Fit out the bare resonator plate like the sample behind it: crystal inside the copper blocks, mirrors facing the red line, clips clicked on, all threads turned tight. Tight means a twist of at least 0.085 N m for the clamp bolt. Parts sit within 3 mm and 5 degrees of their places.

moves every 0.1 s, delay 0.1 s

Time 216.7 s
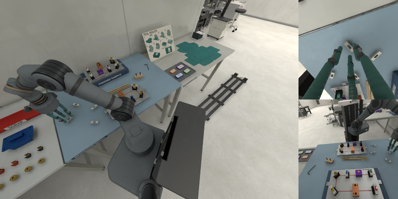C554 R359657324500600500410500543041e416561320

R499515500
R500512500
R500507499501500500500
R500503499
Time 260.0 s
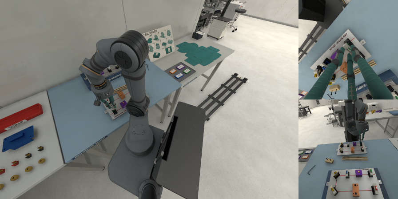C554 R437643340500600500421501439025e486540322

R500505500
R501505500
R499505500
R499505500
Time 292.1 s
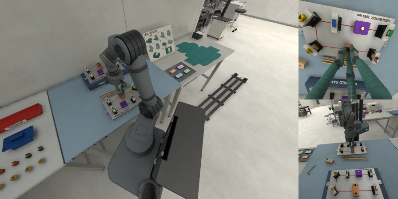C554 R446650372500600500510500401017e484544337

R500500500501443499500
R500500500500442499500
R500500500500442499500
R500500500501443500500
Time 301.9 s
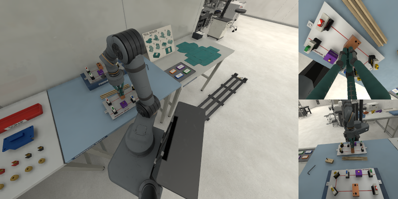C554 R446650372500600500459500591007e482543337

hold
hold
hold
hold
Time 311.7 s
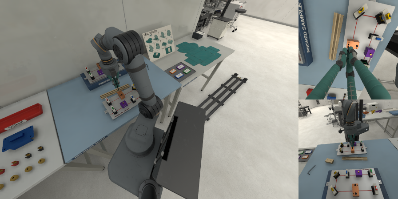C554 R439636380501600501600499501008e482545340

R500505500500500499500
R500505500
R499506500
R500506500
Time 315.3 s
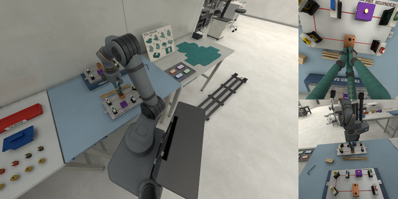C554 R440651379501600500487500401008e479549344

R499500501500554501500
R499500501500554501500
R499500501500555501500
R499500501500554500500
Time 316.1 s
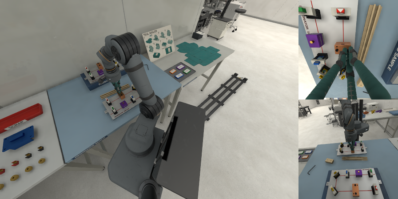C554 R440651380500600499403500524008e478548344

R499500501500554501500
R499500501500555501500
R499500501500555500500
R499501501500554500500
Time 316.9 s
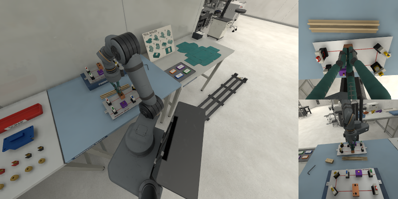C554 R439651380500600500534500594008e478548344

R499501501500531500500
R499501501500510501500
hold
hold
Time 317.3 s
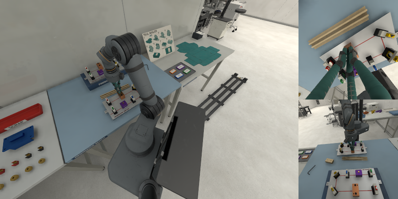C554 R439651380500600500567500574008e479549344

R499500501500475500510
R499499501500451500509
R499498501500443500500
R500497500501443500500
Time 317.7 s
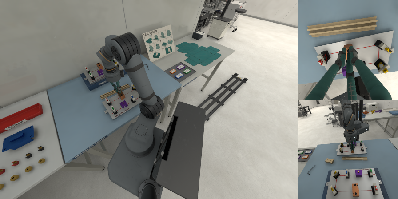C554 R439651380500600500526500597016e479549344

R500498500501443500500
R501499500500443500500
R501499500500444500500
R500499500500444500500e502502500
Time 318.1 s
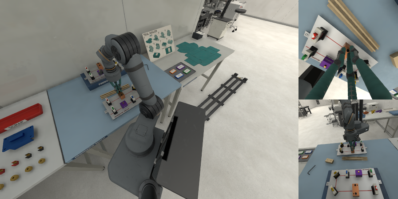C554 R439650380500600500451500587017e479548343

R500499500500444499500
R500500500500444500500
R500501500500443500500
R500500500501443500500
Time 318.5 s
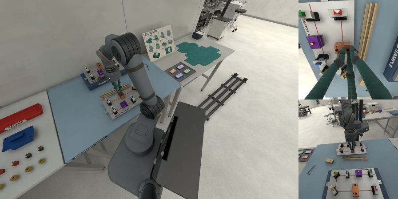C554 R439650380500600500400500509017e479548343

R500499500501444500500
R500500500500444500500
R500500500500443499500
R500500500500443499500e501503500
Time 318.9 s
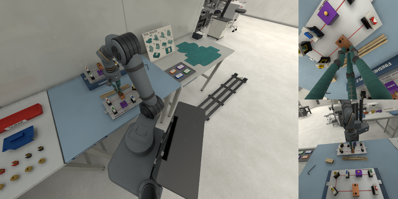C554 R440650380500600500429500430017e479548343

R500500500500444500500
R500500500500444500500
R500500500500444500500
R500501500500443500500
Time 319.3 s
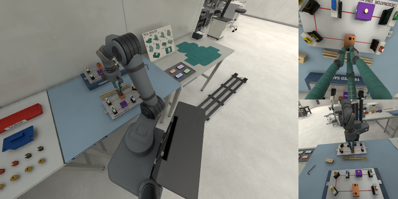C554 R439649380500600500497500400017e479548343

R500500500501443500500
R500500500501444500500
R500500500501444499500
R500500500501444499500
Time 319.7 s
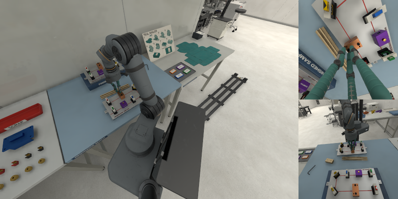C554 R439650380499600500581501442017e479548343

R500501500500443500500
R500502500500447500500e501504502
R500501500500468500500
R500500500500489500500
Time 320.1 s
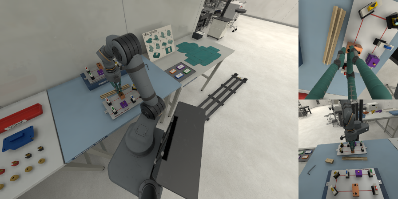C554 R439650380500600500598500518017e480549343

hold
hold
R500500500500525500483
R500500500500549500500
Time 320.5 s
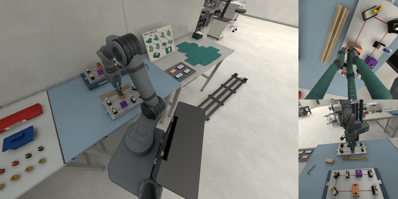C554 R439650380500600500599500517017e480549343

R500500500500556500500
R500500500500556500500
R499500501500556500500
R499500501500556501500e500502501
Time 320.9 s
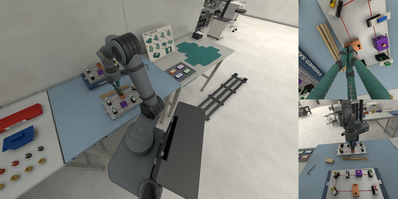C554 R440650380500600500577500437009e479548343

R499500501500557501500
R499500501500557501500
R499500502499556500500
R499500501499556500500
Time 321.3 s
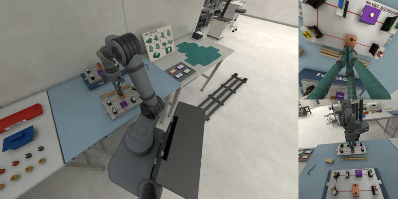C554 R440650380500600500501500400008e479548343

R499500501500557501500e502502500
R499500501501556501500
R499500501500556501500
R499500501500557500500
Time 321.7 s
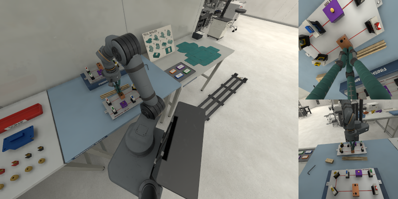C554 R439650380500600500425500434007e479549343

R499500501500557500500
R499500501500556501500
R499500501500556501500e503502500
R499500501500556500500
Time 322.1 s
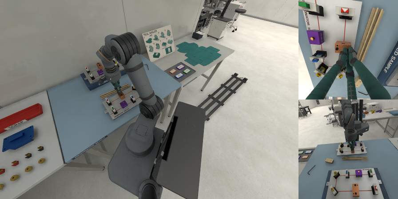C554 R440650380500600500401501515007e478548344

R499500501500556500500
R499500501500556500500
R499500501500556501500
R499500501500557501500
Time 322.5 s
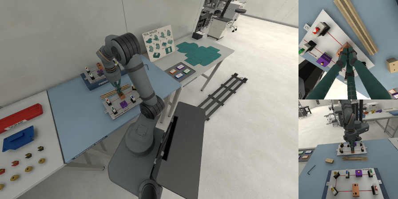C554 R440650380500600499448501585007e479549344

R499500501500557500500
R499500501500556500500e501502500
R499500501500556500500
R499500501500552500500
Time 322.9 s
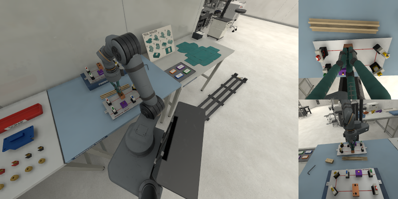C554 R440650380500600500531500595007e479548344

R499500501500532500500
R499500501500511500500
hold
hold
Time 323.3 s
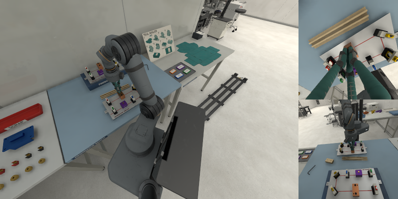C554 R439651380500600500566500575007e479548344

R499500501500476501510
R499500501500451500500
R499499501501443500500
R500499500501443500500
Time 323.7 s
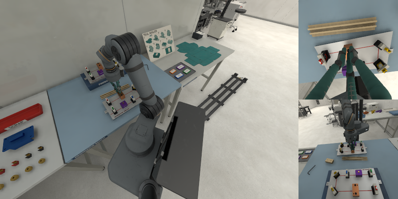C554 R439650380500600500525500597016e479548344

R501499500500443500500
R501499500500444500500
R500500500500444500500e502503500
R500500500500444500500
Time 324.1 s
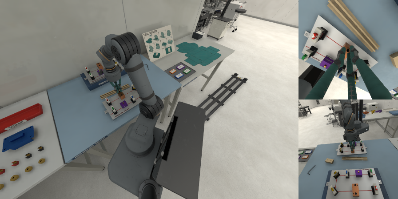C554 R439650380500600500442500581017e479548343

R500500500501444500500
R500500500501443500500
R500500500500443499500
R500500500500444499500
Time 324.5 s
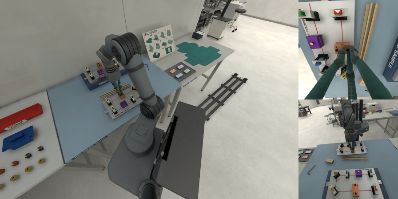C554 R439650380500600500400500508017e479548343

R500500500500444500500
R500500500500444500500
R500500500500444500500
R500500500500444500500
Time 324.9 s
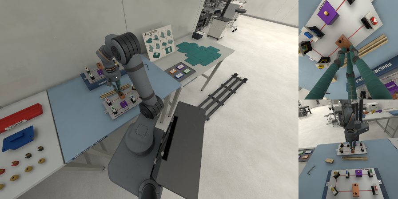C554 R439650380500600500429500429017e479548343

R500500500500443500500e502503501
R500500500501443500500
R500500500501444500500
R500500500500444499500
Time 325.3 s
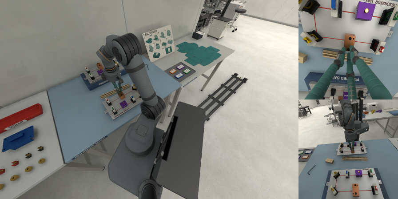C554 R439650380500600500498500400017e479549343

R500500500500444499500
R500500500501444500500
R500500500501444500500
R500500500500443500500
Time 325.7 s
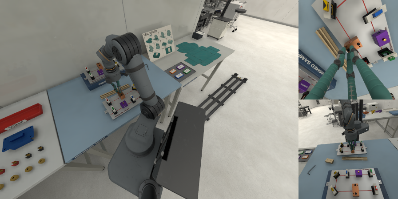C554 R439650380500600500574500433017e479548343

R500501500500443499500
R500502500501448499500e501504500
R500501500500468500500
R501500500500489500500
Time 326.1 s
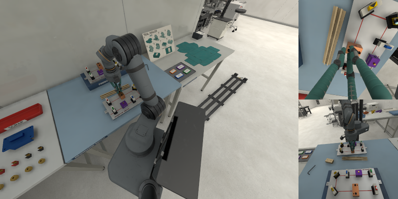C554 R439650380500600500599500511017e480549343

hold
hold
R500500500500525501483
R500500500500549501500
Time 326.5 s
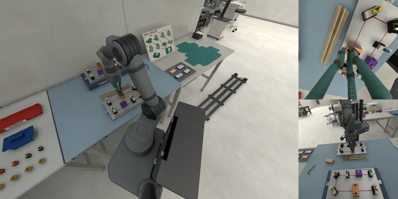C554 R439650380500600500599500516017e480549343

R500500500499556500500
R500500500499556500500
R499501501500556500500
R499501501500556500500
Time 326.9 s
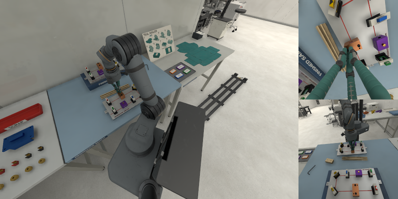C554 R440650380500600500577500436008e479549343

R499501501500556500500
R499501501500556500500e501502500
R499501501500556501500
R499501501500556501500
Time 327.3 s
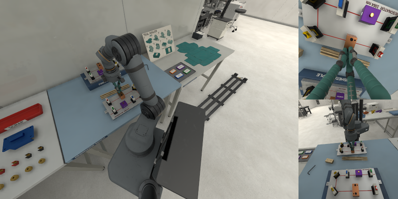C554 R440651380501600500501500400007e479549343

R499501501500556501500
R499501501500556501500
R499501501500557501500
R499501501499557501500e502503501
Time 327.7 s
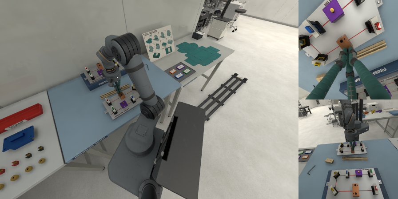C554 R439651380500600500424501434007e479549343

R499501501499556501500
R499501501500556500500
R499501501500556500500
R499501501500556500500
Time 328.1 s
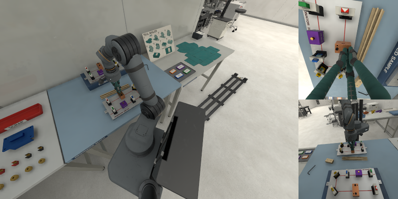C554 R439651380501600499401501515007e479549344

R499501501500556500500
R499501501500556500500
R499501501500556500500e502502500
R499501501500556501500
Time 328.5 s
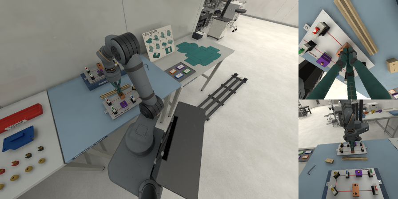C554 R440651380501600499448501585007e478548344

R499501501500557501500
R499501501500557500500
R499501501500556500500
R499501501500552500500
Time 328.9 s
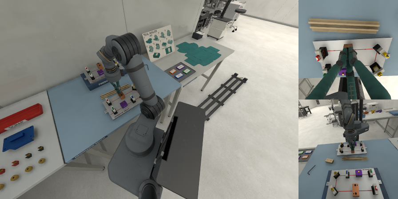C554 R440651380500600500531500595007e479549344

R499501501500532500500
R499501501500511500500
hold
hold
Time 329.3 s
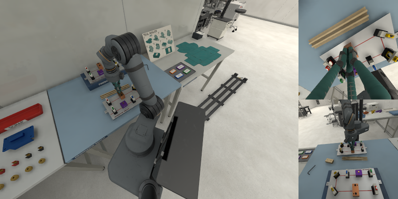C554 R439651380500600500566500575007e479548344

R500500500500500500500
hold
hold
hold
R499500501500475500510
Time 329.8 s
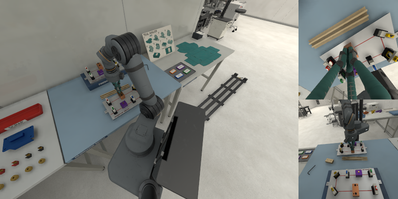C554 R440651379500600500566500575007e479548343

R499500501500451500500
R499500501500444500500
R500499501500443500500
R501499500500443500500
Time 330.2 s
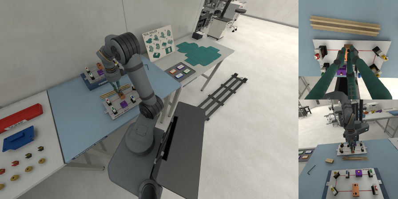C554 R439651380500600500514500599017e478548344

R501499500501444500500
R500500500501444500500
R500500500500444500500
R500500500500444500500e503503500
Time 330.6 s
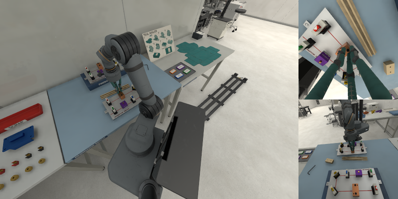C554 R439650380500600500425500567017e478548343

R500500500500444500500
R501499499500444499500
R499500500501443500500
R499501501500443500500
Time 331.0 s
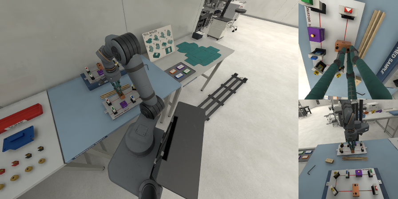C554 R439650380500600500401500486017e479548343

R501500500500444500500
R500500500500444500500
R500500500501444500500
R500500500501444499500
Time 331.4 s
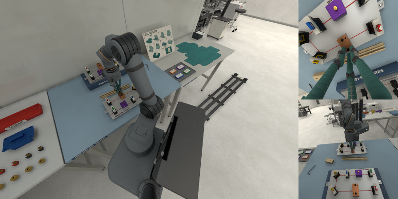C554 R439650380500600500447500416017e479548343

R500500500500444499500
R500500500500444500500
R500500500500444500500e503503500
R500500500500444499500
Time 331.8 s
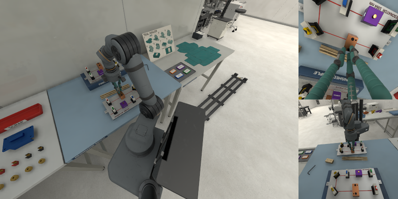C554 R440650380500600500529500404017e479548343

R500500500500443500500
R499500500501443500500
R500500500501444500500
R500501500500444500500
